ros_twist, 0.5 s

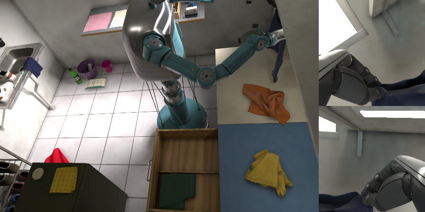R 700 -117 1196, 40 64 -65, 90 -15 41, 0, tips 13 39 124, 22 47 125, 3 48 125. L 700 112 1198, 50 -21 -84, -86 -1 -51, 0, tips 16 -38 125, 22 -49 125, 5 -48 126. Base. Camera 355 -1155 2121, -24 56 -79, 97 9 -24

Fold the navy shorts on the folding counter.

right_twist: {linear: {x: 0.000, y: 0.000, z: 0.000}, angular: {x: 0.00, y: 0.00, z: 0.00}}
right_gripper: {position: 0.000}
right_thumb: {thumb_x: 0.000, thumb_y: 0.000, thumb_z: 0.000}
right_index: {index_x: 0.000, index_y: 0.000, index_z: 0.000}
right_middle: {middle_x: 0.000, middle_y: 0.000, middle_z: 0.000}
left_twist: {linear: {x: 0.000, y: 0.000, z: 0.000}, angular: {x: 0.00, y: 0.00, z: 0.00}}
left_gripper: {position: 0.000}
left_thumb: {thumb_x: 0.000, thumb_y: 0.000, thumb_z: 0.000}
left_index: {index_x: 0.000, index_y: 0.000, index_z: 0.000}
left_middle: {middle_x: 0.000, middle_y: 0.000, middle_z: 0.000}
cmd_vel: {linear: {x: 0.000, y: 0.000}, angular: {z: 0.000}}
